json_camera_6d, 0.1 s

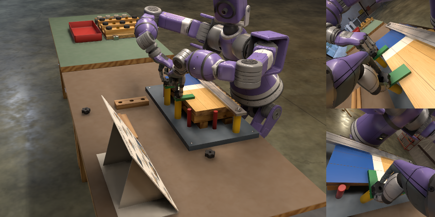R 23 -142 1760, -1 89 46, 97 11 -20, 17, tips 13 24 125, 15 68 125, 7 45 63, -11 43 55. L 67 -75 1632, -1 88 47, 27 45 -85, 14, tips 22 -27 124, 16 -67 126, 7 -45 62, -10 -43 56. Base. Camera 847, 0 -89 -46
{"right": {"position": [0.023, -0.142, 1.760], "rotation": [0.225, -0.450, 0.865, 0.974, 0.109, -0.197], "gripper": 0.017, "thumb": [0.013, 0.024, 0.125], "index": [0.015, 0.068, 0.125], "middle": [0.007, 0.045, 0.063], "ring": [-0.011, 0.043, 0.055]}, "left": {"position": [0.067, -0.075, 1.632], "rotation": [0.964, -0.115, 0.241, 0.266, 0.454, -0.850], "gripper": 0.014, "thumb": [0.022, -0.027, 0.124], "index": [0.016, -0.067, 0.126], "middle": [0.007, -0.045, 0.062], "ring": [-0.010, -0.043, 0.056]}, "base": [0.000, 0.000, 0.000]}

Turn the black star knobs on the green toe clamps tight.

{"right": {"position": [0.023, -0.143, 1.760], "rotation": [0.240, -0.447, 0.862, 0.971, 0.116, -0.210], "gripper": 0.017, "thumb": [0.014, 0.023, 0.125], "index": [0.015, 0.069, 0.125], "middle": [0.007, 0.045, 0.063], "ring": [-0.011, 0.043, 0.055]}, "left": {"position": [0.068, -0.075, 1.633], "rotation": [0.968, -0.110, 0.226, 0.251, 0.455, -0.854], "gripper": 0.013, "thumb": [0.022, -0.026, 0.124], "index": [0.015, -0.068, 0.126], "middle": [0.007, -0.045, 0.063], "ring": [-0.010, -0.043, 0.055]}, "base": [0.000, 0.000, 0.000]}
